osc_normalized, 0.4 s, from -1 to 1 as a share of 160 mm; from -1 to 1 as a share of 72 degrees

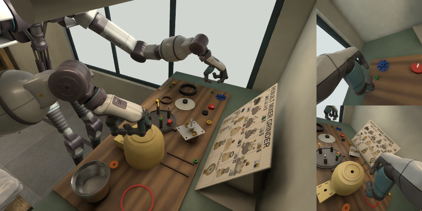R 747 -216 197, -1 1 -100, 86 50 0, 13, tips 24 35 133, 26 82 135, 9 54 93. L 850 440 79, -1 -1 -100, -86 -50 1, 14, tips 24 -34 134, 26 -83 135, 8 -54 93. Base. Camera 1026 -508 629, -40 67 -62, 87 50 -2

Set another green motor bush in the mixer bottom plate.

[0.000, 0.000, 0.000, 0.000, 0.000, 0.000, 0.78, 0.000, 0.000, 0.000, 0.000, 0.000, 0.000, 0.000, 0.000, 0.000, 0.004, 0.004, -0.026, 0.001, -0.001, 0.001, 0.76, 0.000, 0.000, 0.000, 0.000, 0.000, 0.000, 0.000, 0.000, 0.000, 0.000, 0.000, 0.000]
